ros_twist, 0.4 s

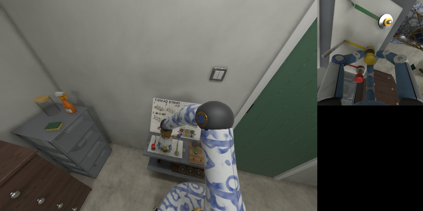R 401 247 63, -1 0 -100, -100 1 1, 35, tips 0 -25 147, 22 13 146, -22 12 147. Base. Camera 21 176 785, 73 23 -65, 30 -95 0

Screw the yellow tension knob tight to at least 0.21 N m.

twist: {linear: {x: 0.001, y: 0.000, z: -0.001}, angular: {x: 0.01, y: 0.00, z: 0.52}}
gripper: {position: 0.034}
thumb: {thumb_x: 0.000, thumb_y: 0.000, thumb_z: 0.000}
index: {index_x: 0.000, index_y: 0.000, index_z: 0.000}
middle: {middle_x: 0.000, middle_y: 0.000, middle_z: 0.000}
cmd_vel: {linear: {x: 0.000, y: 0.000}, angular: {z: 0.000}}
